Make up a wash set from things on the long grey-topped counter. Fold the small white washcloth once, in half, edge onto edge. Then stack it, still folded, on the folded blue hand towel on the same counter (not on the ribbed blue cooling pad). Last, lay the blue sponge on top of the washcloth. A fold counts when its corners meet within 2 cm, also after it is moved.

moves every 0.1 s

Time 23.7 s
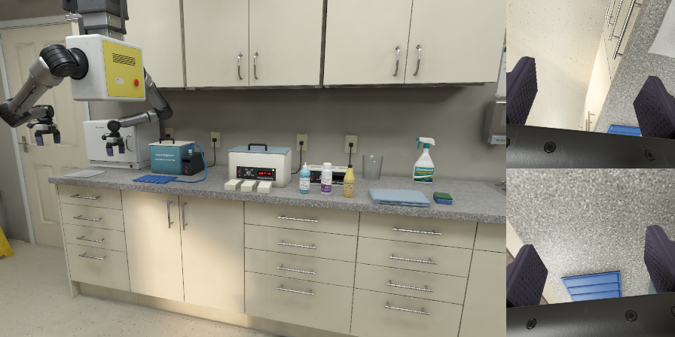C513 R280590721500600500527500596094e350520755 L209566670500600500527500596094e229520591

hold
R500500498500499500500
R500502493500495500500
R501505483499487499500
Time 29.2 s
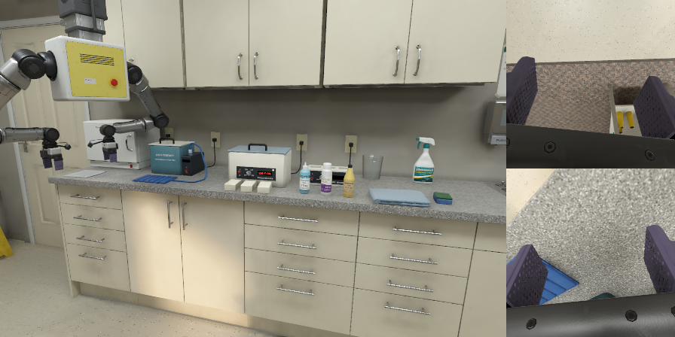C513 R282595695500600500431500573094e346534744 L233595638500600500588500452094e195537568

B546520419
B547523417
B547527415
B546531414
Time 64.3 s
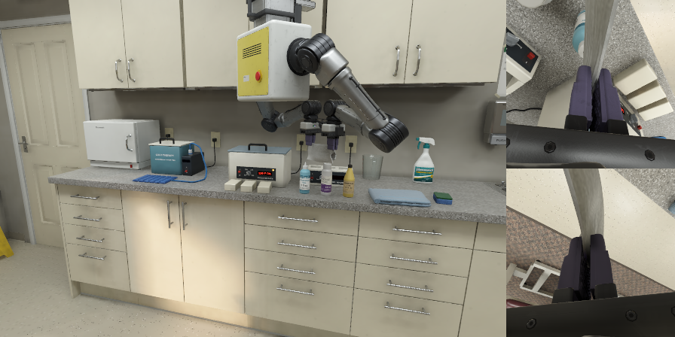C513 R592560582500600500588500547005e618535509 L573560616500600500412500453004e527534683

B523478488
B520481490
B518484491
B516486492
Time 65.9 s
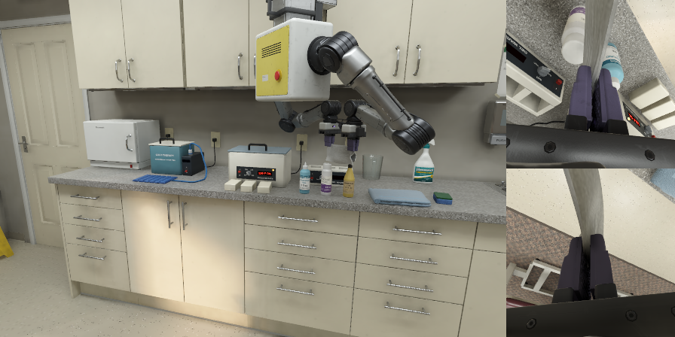C513 R609560573500600500590500543005e634535498 L593560609500600500410500457004e552534677

R500500500
hold
R501500500 L501500500
R513500505503497498500e512488498 L510500502503497498500e509495500
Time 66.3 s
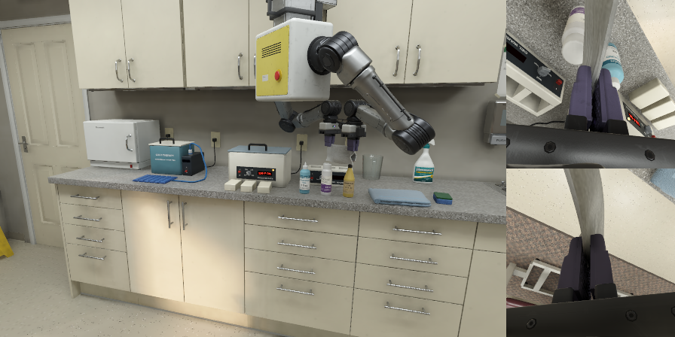C513 R610560573500600500590500543005e634535498 L593560609500600500410500457004e553534677

R529500511506493495500e522477496 L522500504506493495500e521489500
R545500517509490493500e522475493 L534500505508489493500e531483500
R551501520510488492500 L539501506510487492500e536479498
R553501522511486491500 L540501506511487491500e538476496
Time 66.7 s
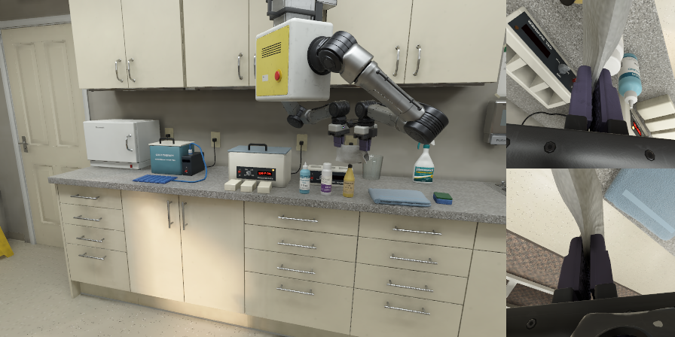C513 R628561580509599513582485556005e642526496 L607561611509599514419515444004e564527677

R553500522512486490500e506489492 L541500506511487490500e539474494
R554500522512486490500e504492493 L541500507511486490500e538473492
R553501522512486491500 L541501507511486491500e534478488
R554501522512486490500 L541502507511486491500e527488483
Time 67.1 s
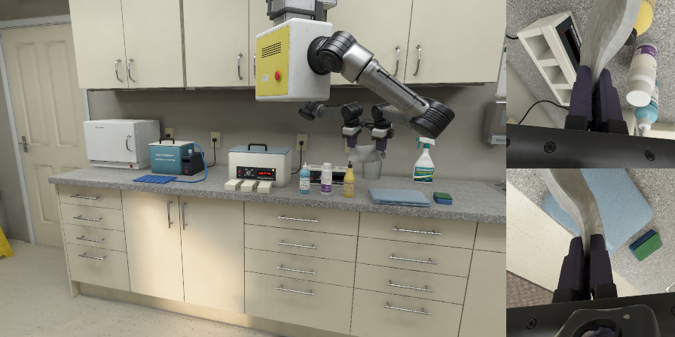C513 R651561590517593532566466567005e645522494 L625561614517593532434535433004e579517673

R553503522512486490500 L540503506511486491500e522495479
R552505522512485490500 L539505506511486491500
R552508522512486491500 L539508506511486490500
R553511522512486491500 L539512506511486490500
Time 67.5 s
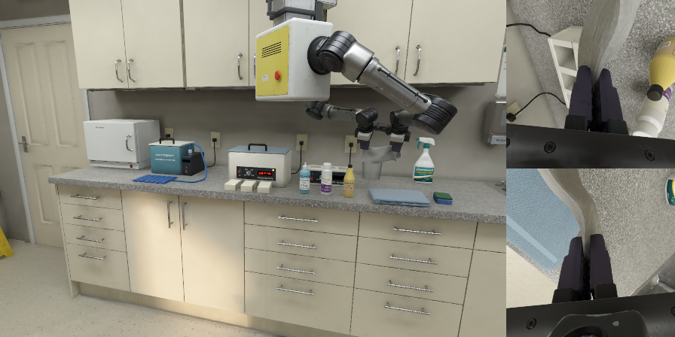C513 R673564599520584550546447571005e647519495 L641564616520584550454554429004e588516663

R551514522511486490500 L539514506511487491500
R551516522511486490500 L539516506511487491500
R550517521511486491500 L538517506511486491500
R545516518511488492500 L534516505510488492500
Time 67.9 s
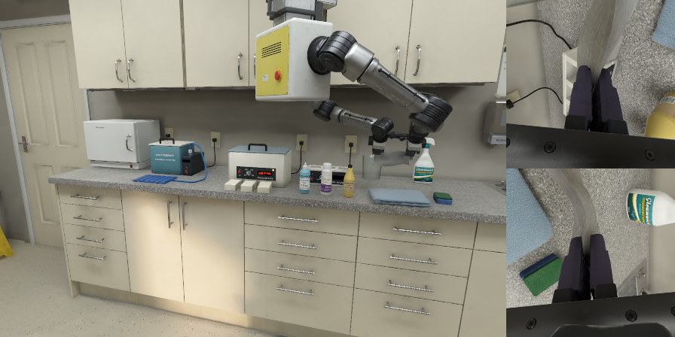C513 R694570608518573566524432569005e650517504 L658570619518572567476569432004e595517649

R538513516509490492500 L528514504508490493500
R523508510506494495500 L517509502505494495500
R509504505
L500502500
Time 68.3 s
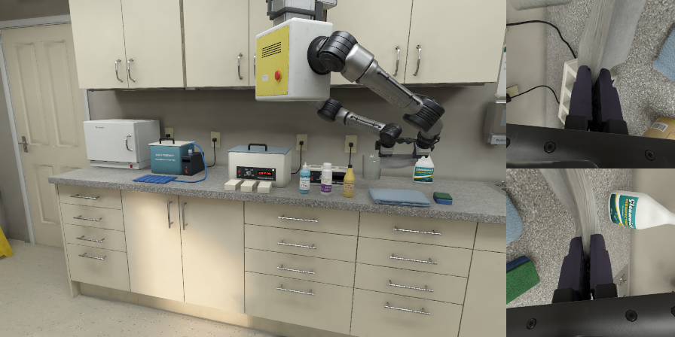C513 R702573611517567572516426565005e649519514 L664573620517567572485574435004e599517639

hold
hold
L499500500
hold
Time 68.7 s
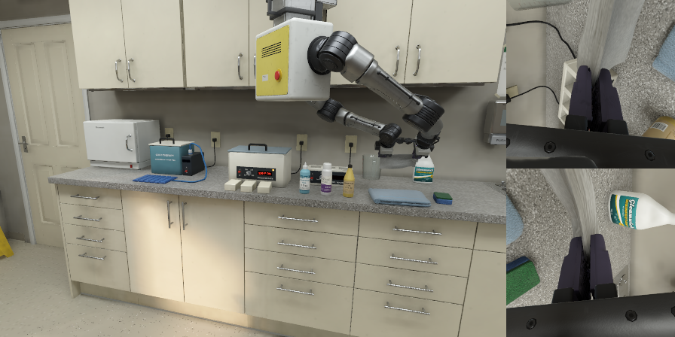C513 R702573611517567572516426565005e649519514 L664573620517567572485574435004e598517639

hold
hold
hold
hold
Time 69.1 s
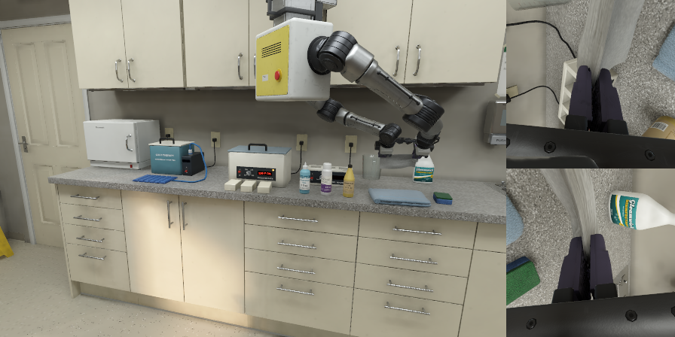C513 R702573611517567572516426565005e649519514 L664573620517567572484574435004e598517639

hold
hold
hold
hold
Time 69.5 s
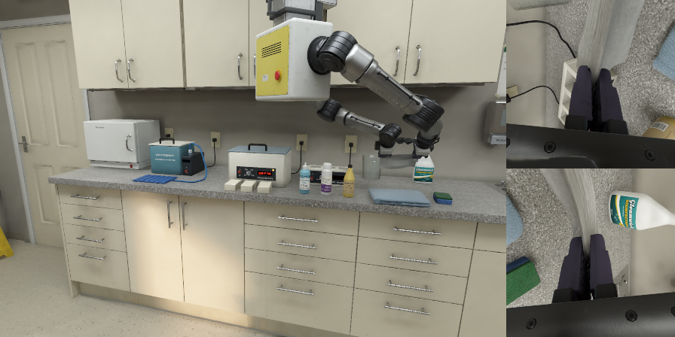C513 R702573611517567572516426565005e649519514 L664573620517567572484574435004e598517639

R500501500 L500502500
R500507500e500508499 L500508500e502505500
R500516500e500517499 L500516500e502514500
R500524500e499523500 L499523500e501522499
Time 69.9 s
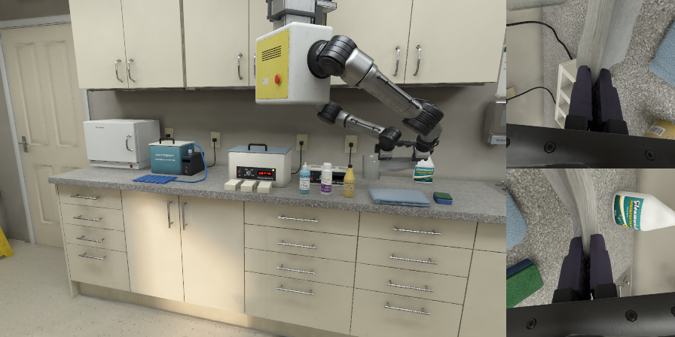C513 R702578611517567572516426565005e649522514 L664578620517567572484574435004e599520639

R500526500e499524502 L499525500e499523498
R500524500e499523501 L500524500e500522498
R501522500e499522500 L500522500e500522498
R501520500e500521500 L500521500e500521499
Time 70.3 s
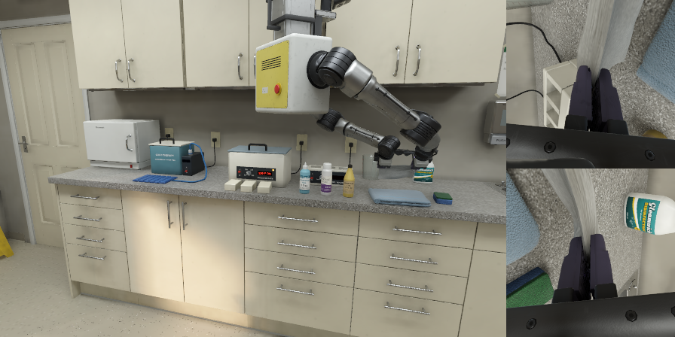C513 R702588611517567572516426565005e648532515 L664588620517567572484574435004e598530638

R500520500e500521499 L500520500e500521499
R500520500e501520499 L500519500e500520500
R500516500e502519497 L500516500e501519502
R501508500e502512496 Le501512503
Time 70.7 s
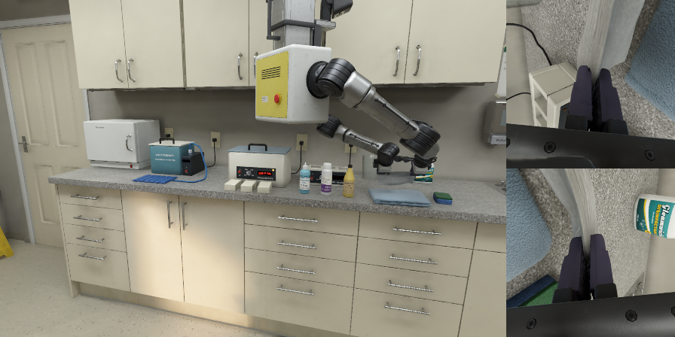C513 R702595611517567572516426565005e649540514 L664595620517567572484574435004e599538639

hold
hold
R500500500
L499502500
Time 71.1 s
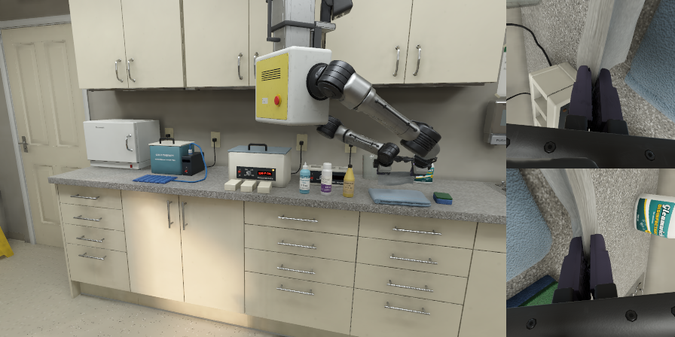C513 R702596611517567572516426565005e649541514 L664596620517567572484574435004e599539639

hold
hold
hold
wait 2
R498507491501499499500 L497506490500499500500
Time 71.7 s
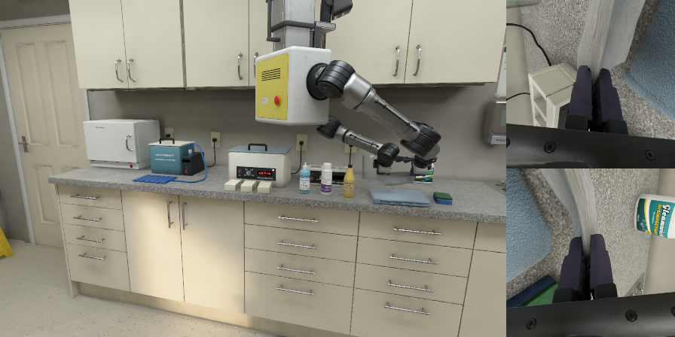C513 R702596611517567572516426565005e649541514 L664596620517567572485574435004e599539639

R496514481 L494513481
R494517473500499499500 L492516473
R494514473 L493515473
R495514475 L494515474
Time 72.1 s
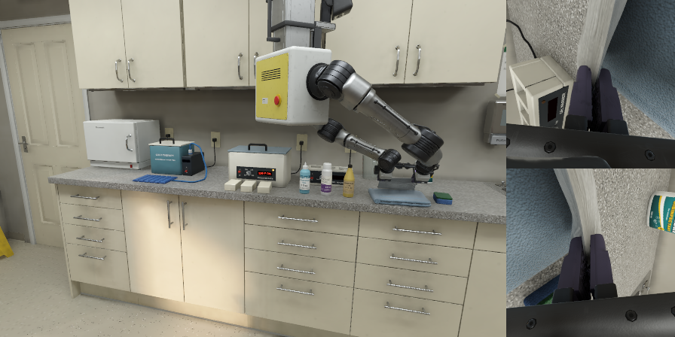C513 R700602601517567572514426565005e647544506 L661602609516567572485574435004e598543631

R495516474499500500500 L494516474499499500500
R495517474 L494518475
R496518476498500500500 L495518476498500500500
R496519477497500500500 L494519477497500501500
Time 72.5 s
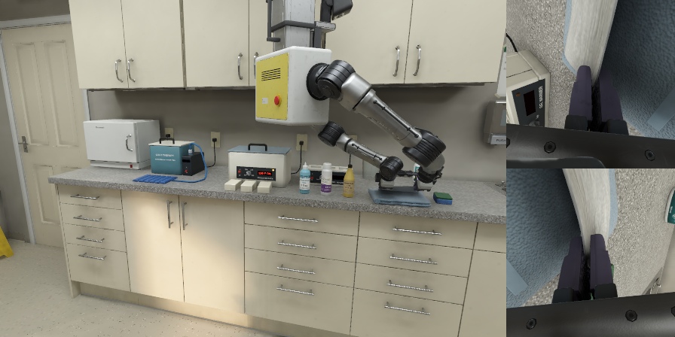C513 R697610590516569571515427567005e644547498 L659610599516569571485572433004e597546619

R496518479497500500500 L495518480497500501500
R498511487 L497512487
hold
hold
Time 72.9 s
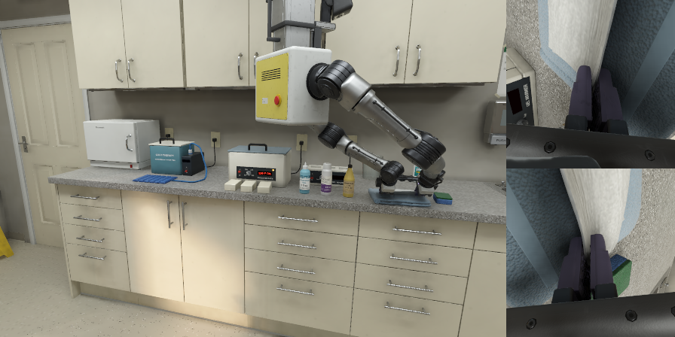C513 R696613586516570570515428568005e642548495 L658614594516570569484571432004e596548612

R500501500 L499500501
R500501499499500500500
hold
R501501500499499500515 L500500501500499500516
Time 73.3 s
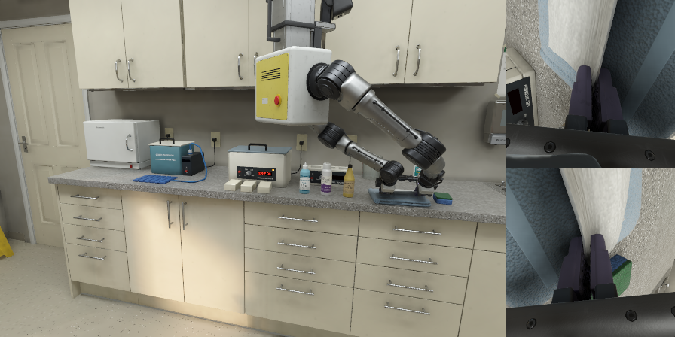C513 R696613586516570570515429568005e642548495 L658614594516570569484571432004e596548613

hold
hold
R500500500
hold
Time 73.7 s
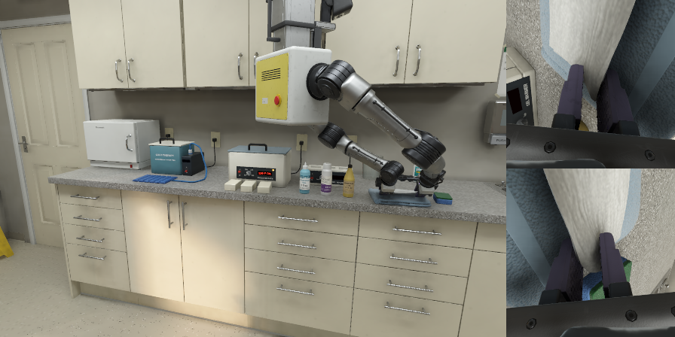C513 R697613586516570569515429569020e642548495 L658613595515570570485571432020e596548613

hold
R499500500500500500514 L500500499499500500514
R499497501 L500497500
R499495501500500500518 L500496501500500500518
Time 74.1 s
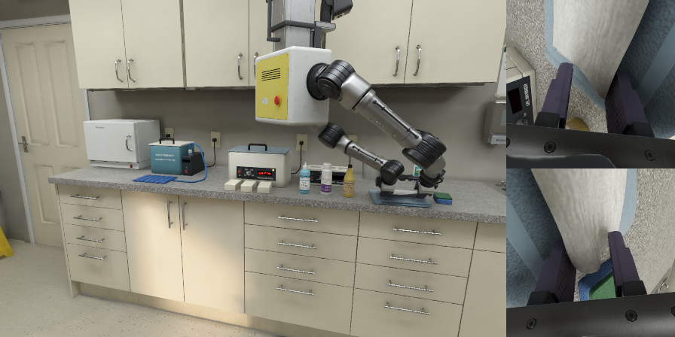C513 R697613586516570569515429569038e643548495 L658613595515571569485571431038e596548613

R499494498 L499494499
R498494493500500500506 L498494493500500500506
R497494483499500500500 L496493484499500500500
R497491477498500501506e503488477 L494491477497500501506
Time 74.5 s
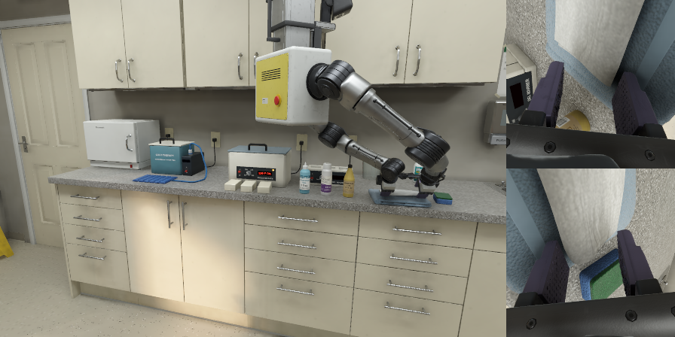C513 R696610581516571569515430569053e643546491 L657610590515571568485570430053e596547613

R501479479493501502500e510478479 L491480481493500502500e504495512
R506468486488504504504 L490468490488500503505
R510471496489509506500 L492467502489500502500
R509483498492514507504 L493476505491500502503
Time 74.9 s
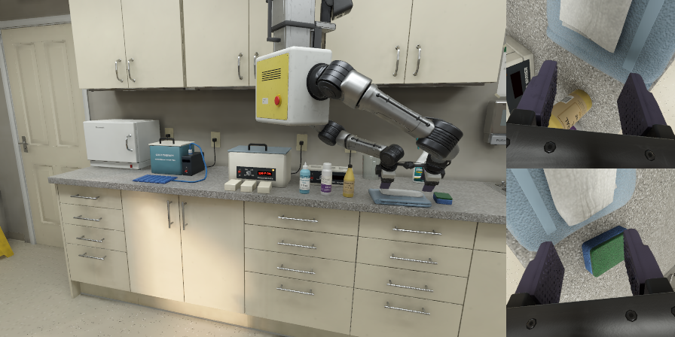C513 R698600576516580558523440576059e647537485 L653599587513580559483560422059e597546622

R506492497494517508500 L492484504492500502500
R507493498495518508503 L494485505493500502504
R508493500495518507500 L495486506494500501500
R508494499495518507504 L495488505495500501503
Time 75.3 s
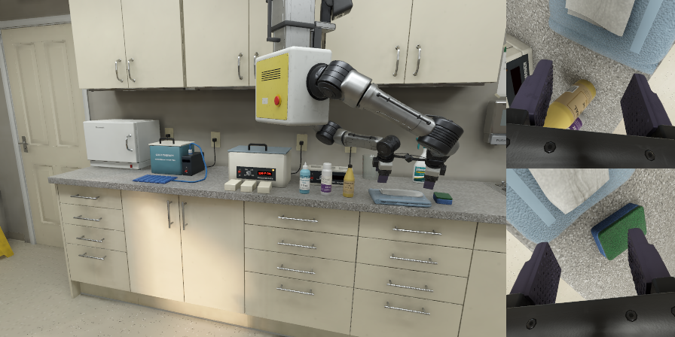C513 R701597575521587545551451571069e649535487 L650592589512586549481550416069e596546630

R507496499496518507500 L494489505495499502500
R507497499496518507503 L495489504495499502503
R507497499496518507500 L495489505495500501500e500495515
R506497498496518507503 L495489505495500501503e501493516
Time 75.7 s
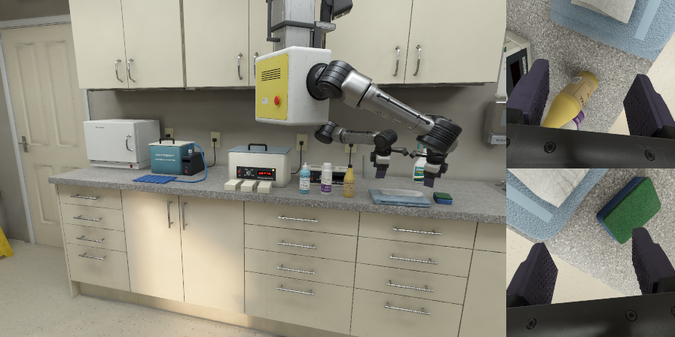C513 R704595575522591536570460559073e651534491 L648588590510590543480544412072e596545636

R506497499496518507500 L495489505495500501500e501493516
R506497499496518507504 L495489504495500501504e500493515
R506497498496518507500 L495489505495500501500e500493515
R506496499496518507503 L495488504495500501503e500493515
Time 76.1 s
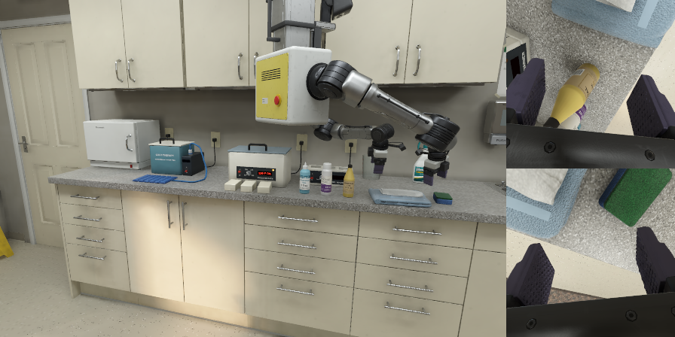C513 R706594574520595524589472537083e652533496 L646583592508593535480536409082e596542643

R506497499495518507500 L495489505495500501500e500492515
R506496499495518507503 L495489504495500502503e500492514
R506496499496518507500 L495489505495500502500e500492514
R506497499496518507503 L494489504495500501504e499492514
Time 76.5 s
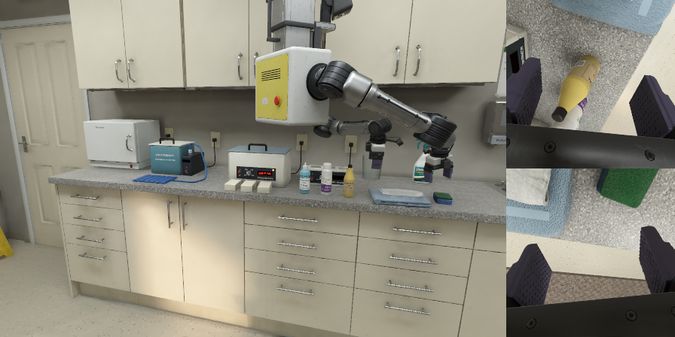C513 R709592574515598513598484513089e654532502 L643578594507596528479529407089e596539649

R505497499496517508500 L494489505495500501500e499491514
R505497499496517508504 L495489505494500502503e499491514
R505496499495518507500 L496489505494500502500e499491514
R505496499495517507500 L495489504495500501500e499491513
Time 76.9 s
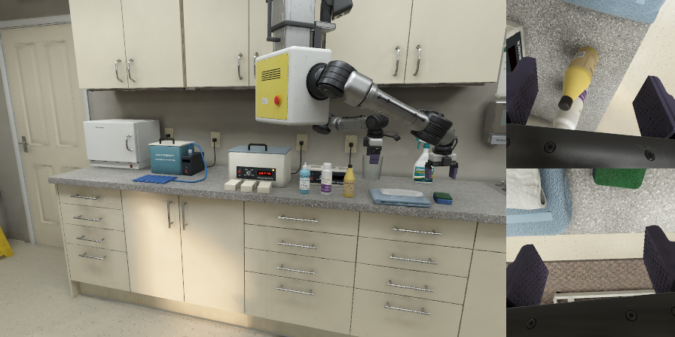C513 R711591573506600504599495488093e655530510 L641573596505598521478521405092e595535655

R504497499496514506500 L495491503496500501500e500491511
R503498499497511504500 L497493502497500501500e500492509
R502499499499506502500 Le500495505
R500500500 L499499501
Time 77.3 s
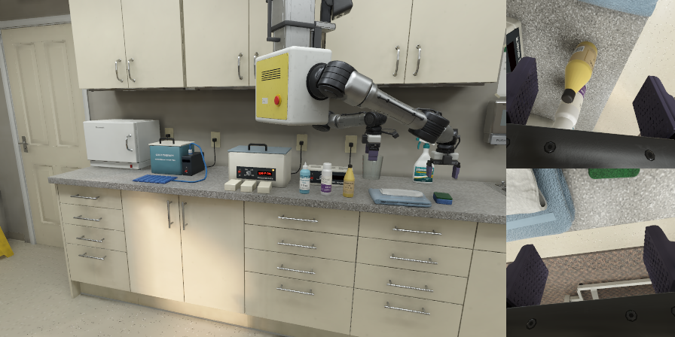C513 R712590573501600501597500475093e656529515 L640571597504598517478518404092e595532658

hold
hold
R494505502500500500460
R488510504500500500460
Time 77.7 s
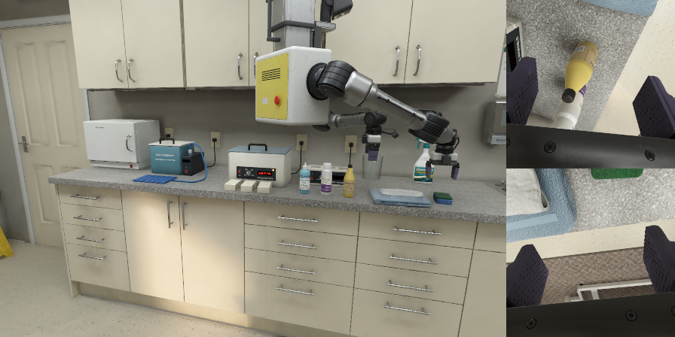C513 R711592574501600501597500475093e656529515 L640571597504598517478518404092e595532658

R485514505500499500460
R485513505
R485512506500500500460
R485513505500500500460
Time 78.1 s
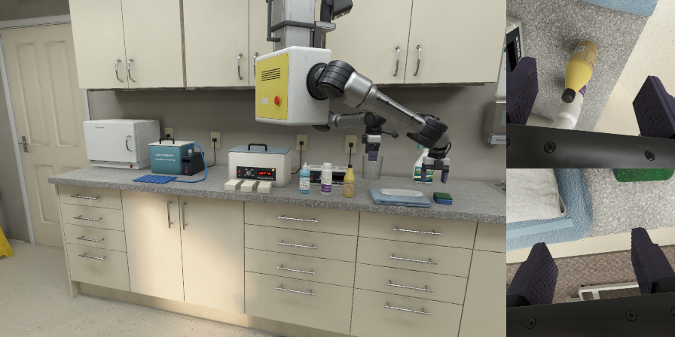C513 R704597576501600501597499476067e654533513 L640571597504598517478518404092e595532658

R485513506500500500460
R485513505500500500460
R485513506
R486515506500499500500
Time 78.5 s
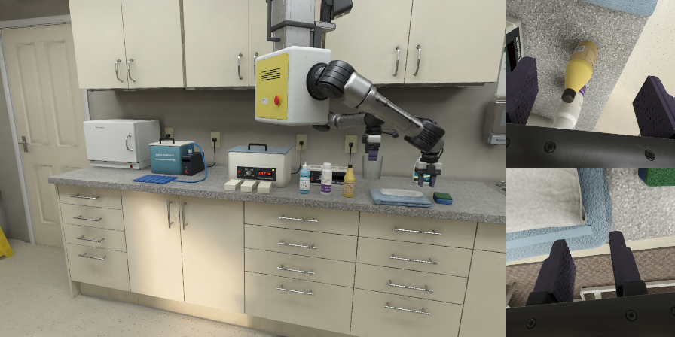C513 R698603578501600501597499476031e652537513 L640571597504598517478518404092e595532658

R488519507
R491522508
R494520508
R497515508
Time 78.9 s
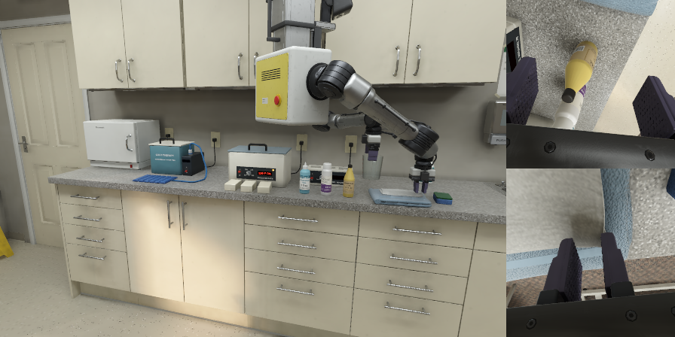C513 R695610581501600501597499477022e649541517 L640571597504598517478518404092e595532658

R499511507
R500509508
R500509506
R500508505
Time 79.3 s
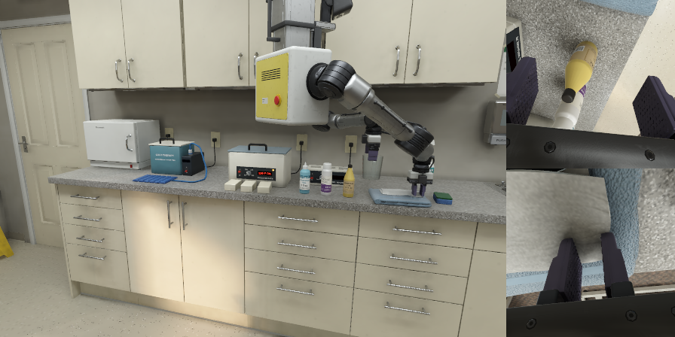C513 R694615584501600501597499477022e648542522 L640571597504598517478518404092e595532658

hold
R499501500 L500500500
R501491498
R504479496500500500517e509489490
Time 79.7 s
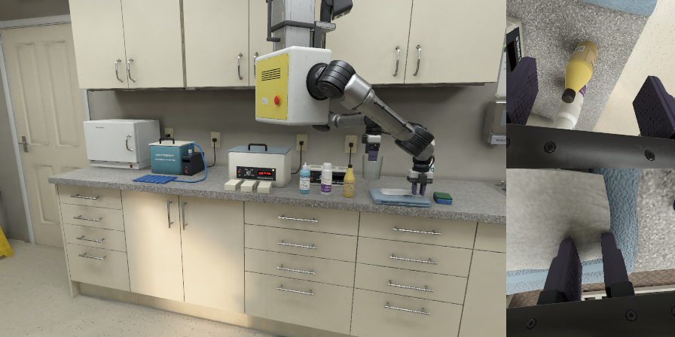C513 R695613584501600501597499477022e648542522 L640571597504598517478518404092e595532658

R510476493e510487489
R516481491500501500530
R517487490
R517489490500501500540
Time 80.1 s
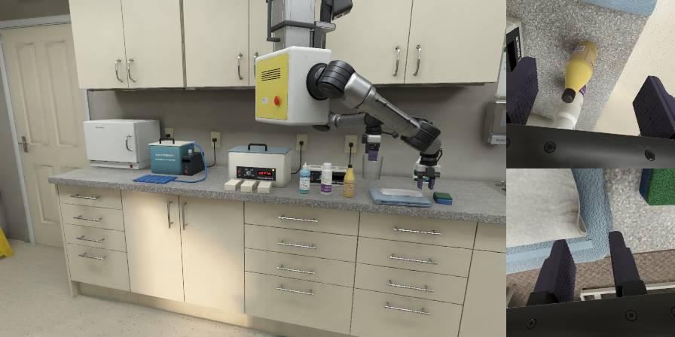C513 R701605580501600501597499476039e651537518 L640571597504598517478518404092e595532658

R517490490500500500532
R517490490500500500537
R517490490
R517490490499501500532
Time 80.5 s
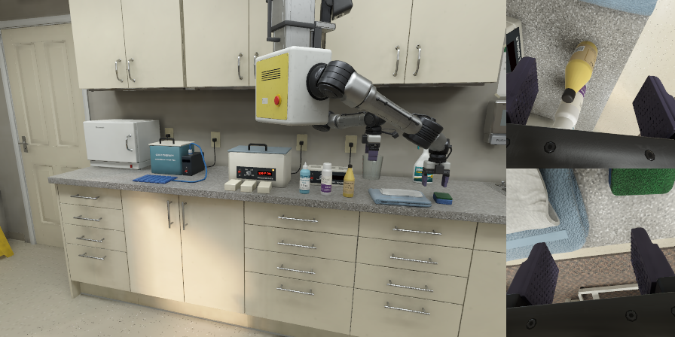C513 R708601576501600501597499476075e653534518 L640571597504598517478518404092e595532658

R517490491
R516490492
R509495494
R503498497
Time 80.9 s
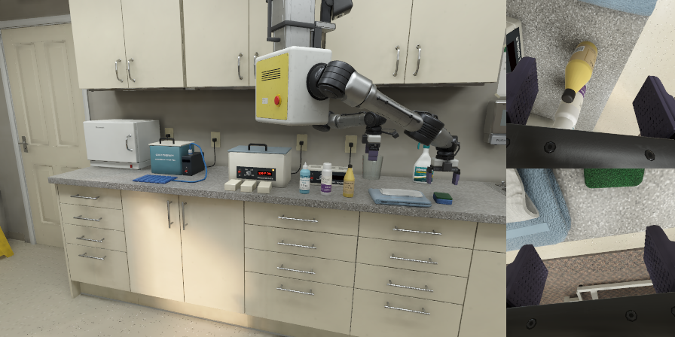C513 R713598573501600500597499475094e654531520 L640571597504598517478518404092e595532658

R500500500
hold
R500500500
R500500499
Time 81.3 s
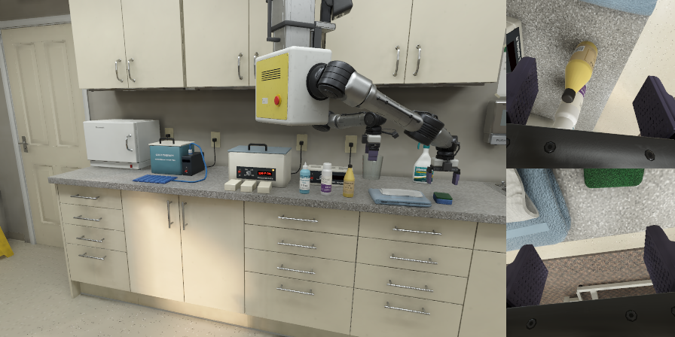C513 R713598573501600500597499475094e654531520 L640571597504598517478518404092e595532658

R500500497 B500500502
R500500495500501500500 B500500504
R500500494 B500500505
R501501492500502500500 B500500506
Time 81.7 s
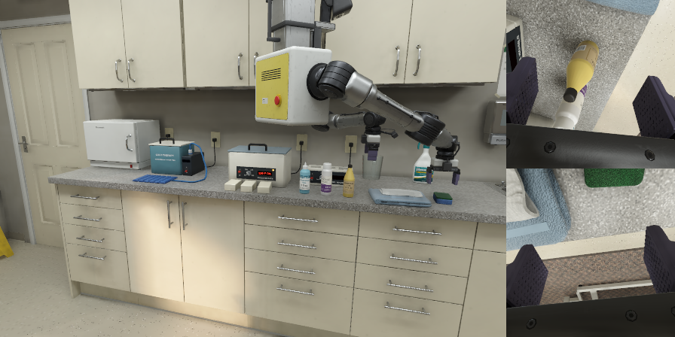C513 R713598573501600500597499475094e655531519 L640571598504598517479518404092e595532659

R501501489 B500500508
R501500488500502500500 B500500510
R500500487500502500500 B500500511
R501500485500503500500 B500500512
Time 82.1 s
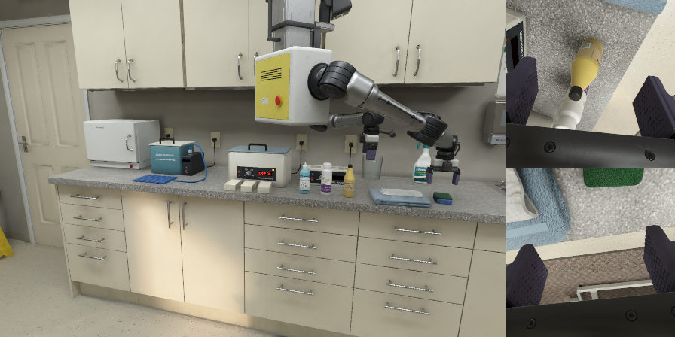C513 R713598573501600500597499475094e656532517 L638571601503598517482518403092e592532660

R501500483500503500500 B500500513
R501500482500503500500 B500500514
R501500481500503501500 B500500515
R501500479500503501500 B500500517
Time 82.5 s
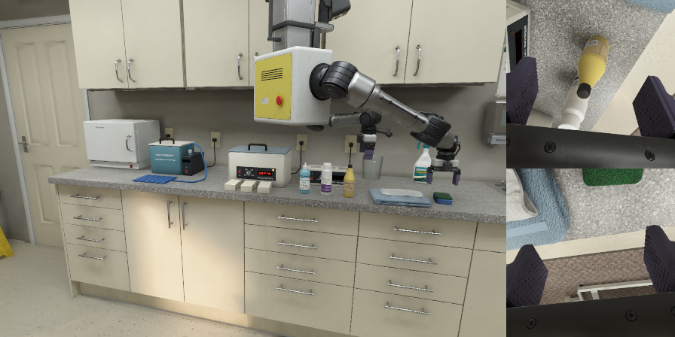C513 R713598573500600500597500475094e658532515 L637571605502598518486518403092e588532663

R501500478500503500500 B500500518
R501500476500504500500e501497477 B500500519
R502500475500504500500 B500500520
R502500474500504500500 B500500521
